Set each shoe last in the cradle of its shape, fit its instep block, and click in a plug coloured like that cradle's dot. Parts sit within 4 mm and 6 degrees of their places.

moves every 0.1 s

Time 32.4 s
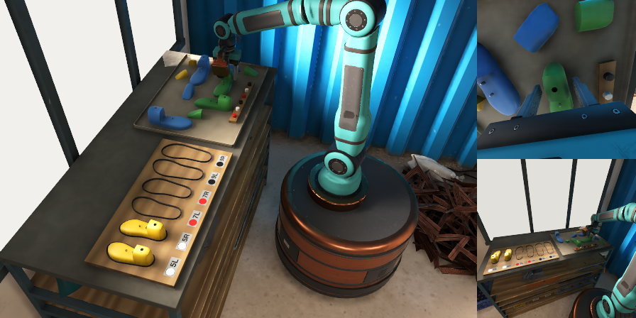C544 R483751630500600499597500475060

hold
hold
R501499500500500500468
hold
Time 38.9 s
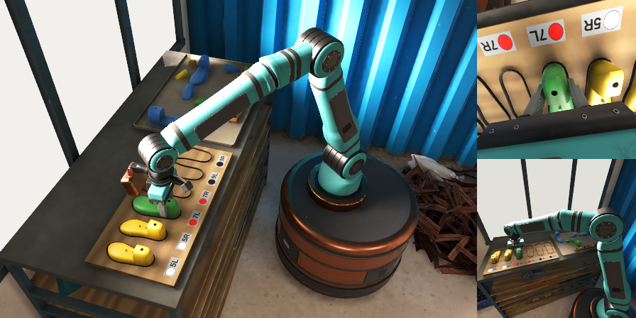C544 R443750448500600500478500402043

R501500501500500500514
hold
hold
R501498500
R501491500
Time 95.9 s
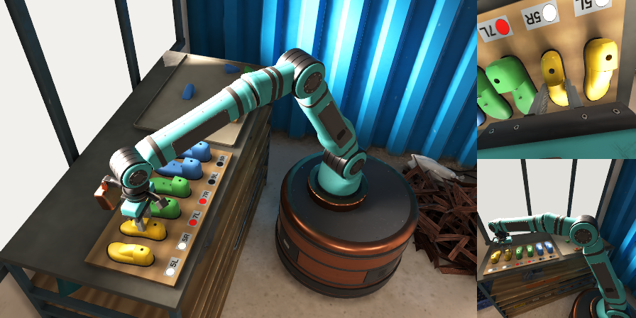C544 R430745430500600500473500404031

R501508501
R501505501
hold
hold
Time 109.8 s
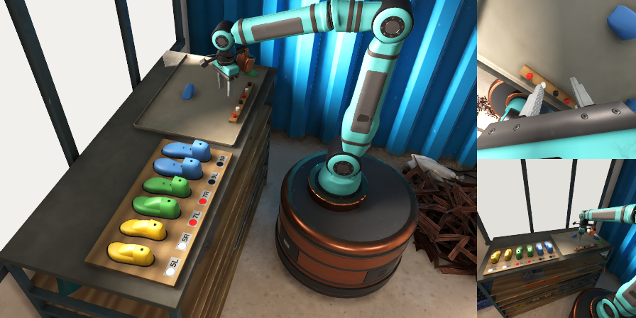C544 R484736587499600499446501584052

R527503574501537499500
R527504575501536499500
R528504576501534499500
R528504577501532499500
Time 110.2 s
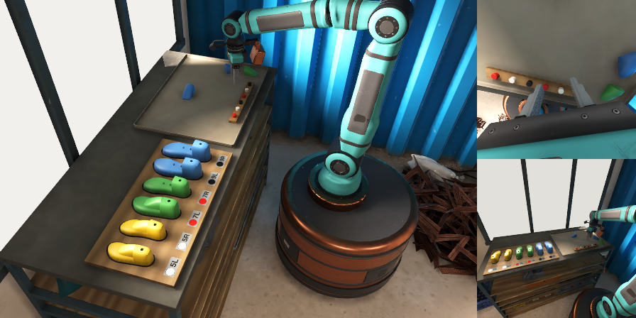C544 R492737611500600499484501599052

R529504578501531500500
R528506577501528500500
R527509574501525500500
R524513563501519499500
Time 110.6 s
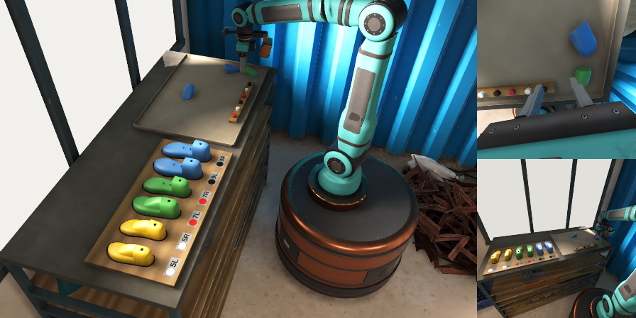C544 R501740636499600499517501599052

R518516547501514499500
R511515530
R505509515
R502503506501501500500
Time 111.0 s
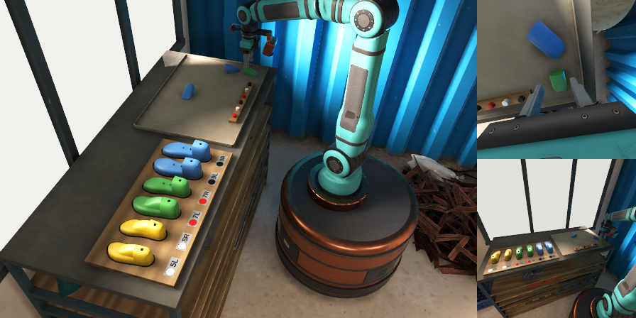C544 R505745649500600499529501596052

R501500501
hold
hold
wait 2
R500499498
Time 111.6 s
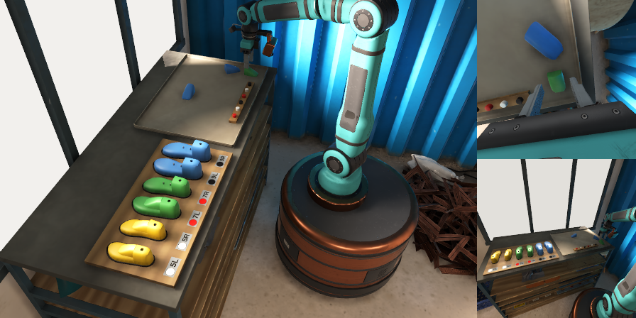C544 R505745650500600500529500596052

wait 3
R500498499
hold
hold
R500506499
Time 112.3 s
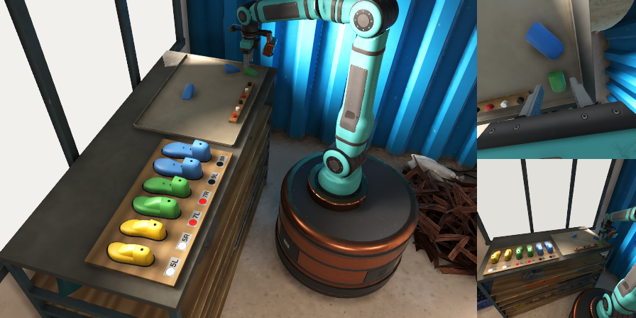C544 R505745649500600500529500596052

R500514499
R501522499
R501524499
R501521499
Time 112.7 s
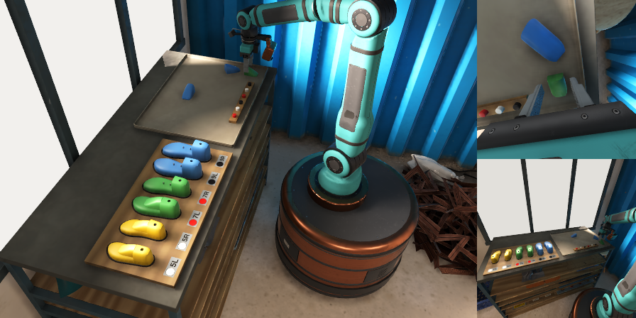C544 R505751649500600500529500596052

R500515499
R501508499
R501503499
hold
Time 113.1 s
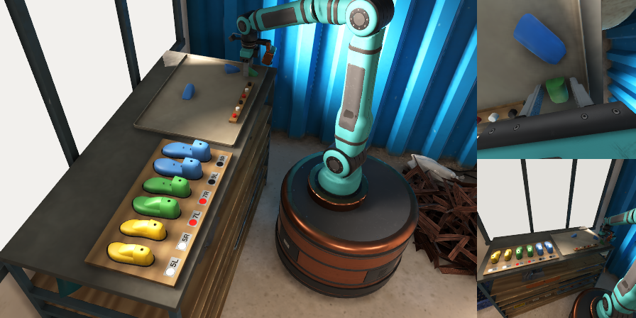C544 R505755649500600500529500596052

R500499499500500500468
hold
hold
hold
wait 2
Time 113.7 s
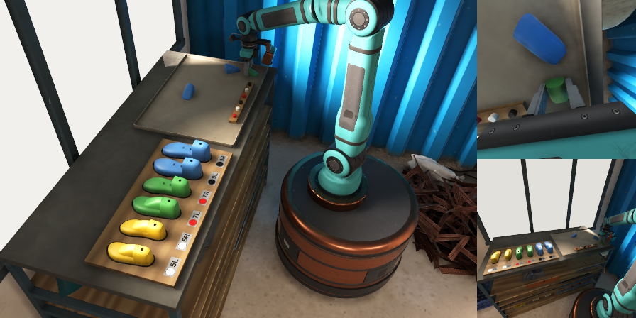C544 R505755649500600500529500596035

R499488494500499500500
R496477487500497500500
R490468470501491500500
R483468453500485500500
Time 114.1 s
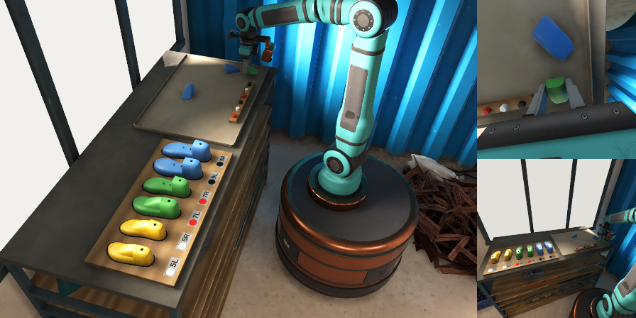C544 R503749644500600500524500597035

R477473437500478500500
R473480429500473500500
R472486426500469500500
R473489426499467500500
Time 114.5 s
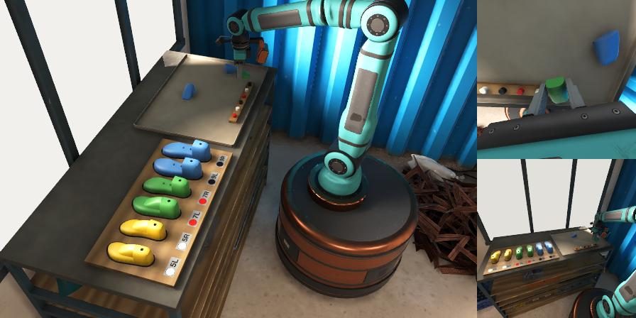C544 R495742621501600501494499600035

R474491427499465500500
R474491428499463501500
R474492429499461501500
R474492430499460501500
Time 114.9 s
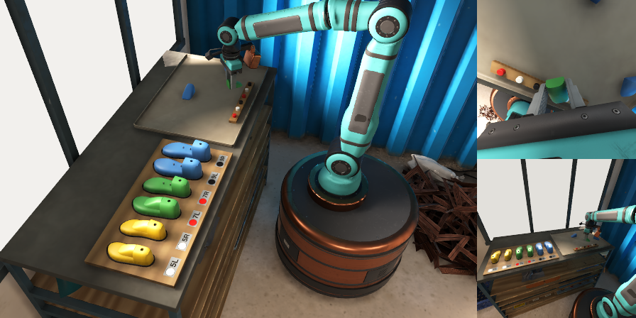C544 R486739598500600501453499588035

R475492431499460500500
R475492432499459500500
R475492433499459500500
R475492434499458500500
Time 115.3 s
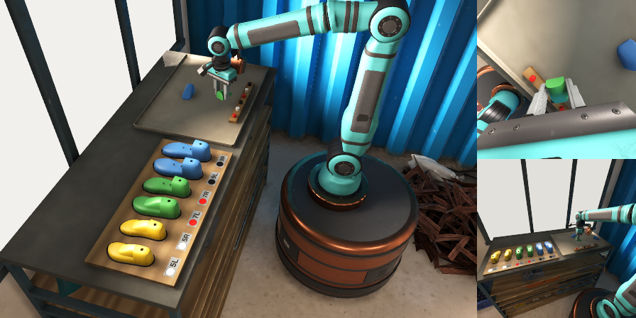C544 R478737575500600501418500558035

R475492434499458500500
R476492434499458500500
R476492434499458500500
R476492435499458501500
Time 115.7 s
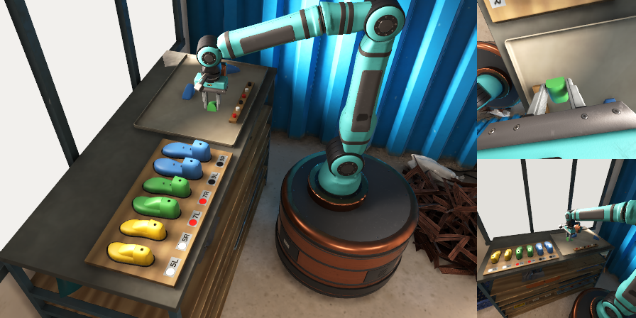C544 R470735553501600501401500514035

R475492434499458501500
R475492434499459500500
R475492433499459500500
R475492433499459500500
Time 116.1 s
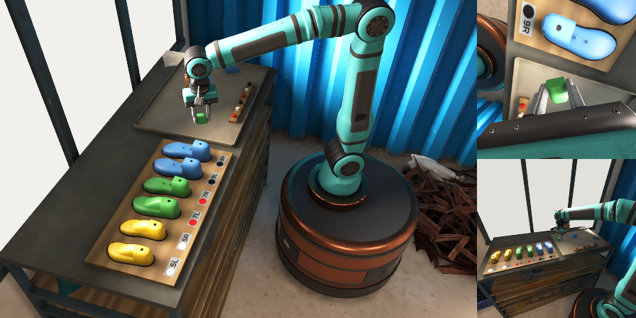C544 R462732532500600501406501467035

R474492432499460500500
R474492431499461500500
R473492429499462500500
R473492428499463500500
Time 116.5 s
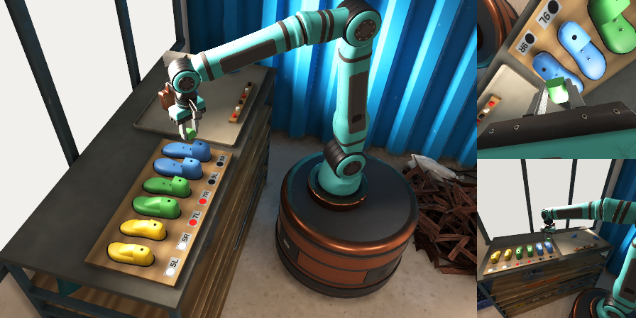C544 R455730511500600501426501433035

R473492427499465500500
R473494426499467500500
R473500427499471500500
R474509431499475501500
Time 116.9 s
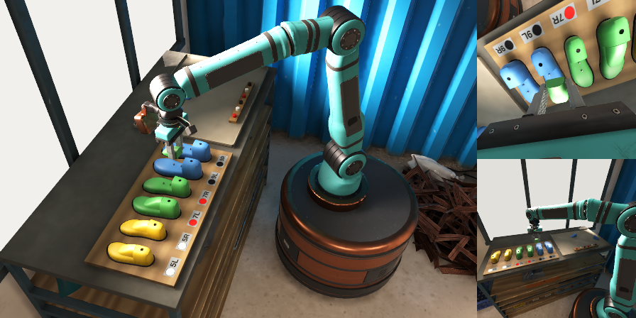C544 R446728484501600501460501408035

R479522446499482501500
R486532463499488500500
R493536481499494500500
R497534492
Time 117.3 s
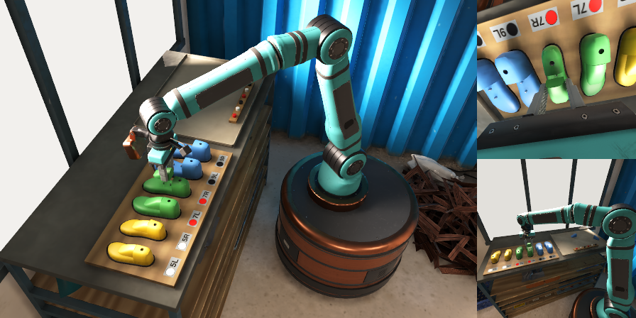C544 R441739472501600500473501404035

R499522498
R501511500
hold
hold
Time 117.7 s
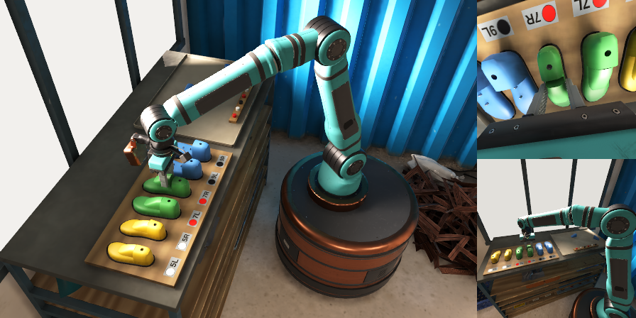C544 R441743471500600500473500404035

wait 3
R501498501
R502498502
hold
hold
R501498501
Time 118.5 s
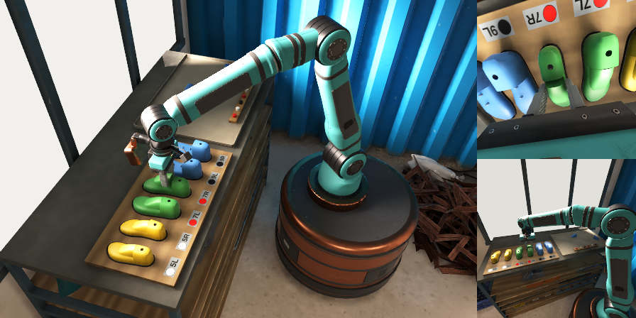C544 R441743472500600500473500404035

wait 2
R503499500
R505501499
R505504499
R504507500
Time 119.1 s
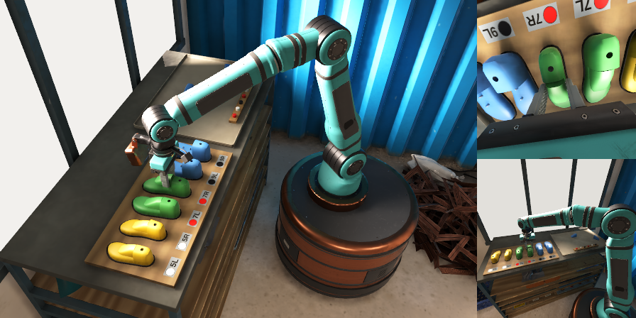C544 R442744471500600500473500404035

R502508500
R501508500
R501505500
hold
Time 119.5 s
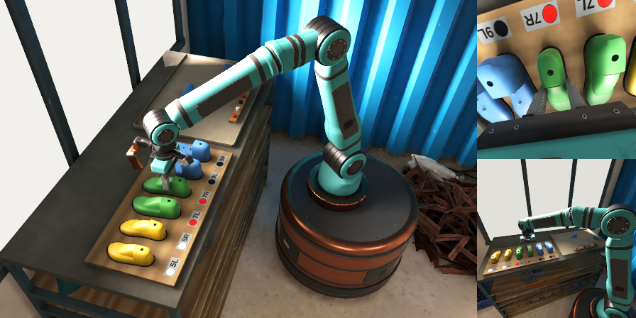C544 R442747471500600500473500404035

hold
R501500501500500500514
hold
hold
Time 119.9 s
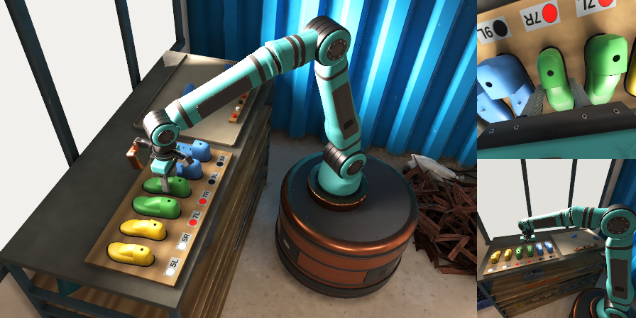C544 R442747471500600500473500404049

hold
R501496500
R501485500
R501473501
R501460506500499501500
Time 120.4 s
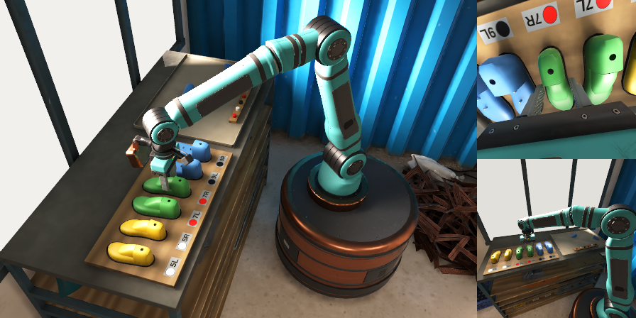C544 R442744471500600500473500404049

R502455514500497501507
R502459533500493500500
R503469552500488500500
R503483570500483500500
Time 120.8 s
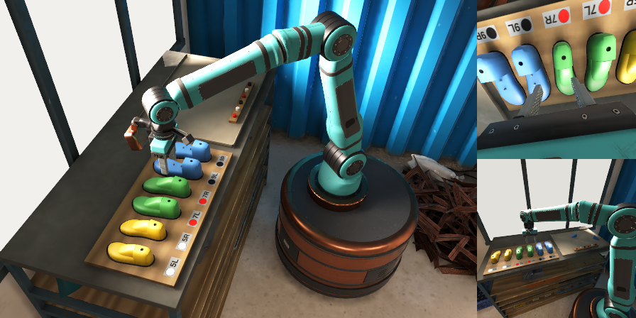C544 R442731480500600500479500402056

R504492578500479500500
R504500582500476500500
R503503583500473500500
R503505583500471500500
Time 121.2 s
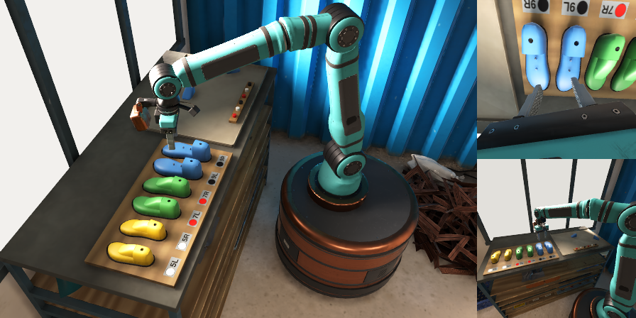C544 R442730506500600499505499400056

R504505582501470500500
R504506581501469500500
R504505581501468500500
R503505581500468500500
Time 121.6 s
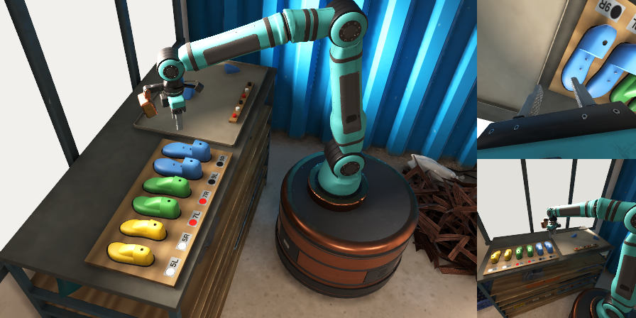C544 R443732533500600499540499408056

R503506581500468500500
R503506581501468501500
R504506582501468501500
R504505582501469500500
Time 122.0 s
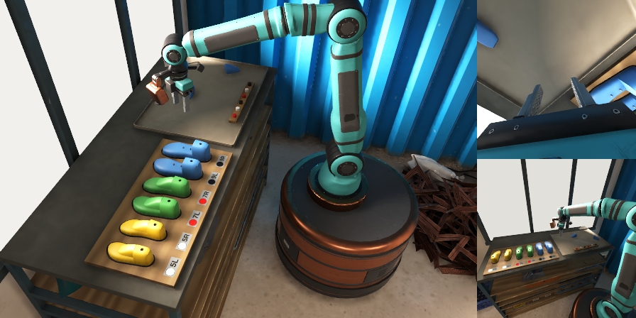C544 R443734556500600499567499426056

R504505583501470500500
R503506583501472500500
R503507583501474500500
R503510580501478500500
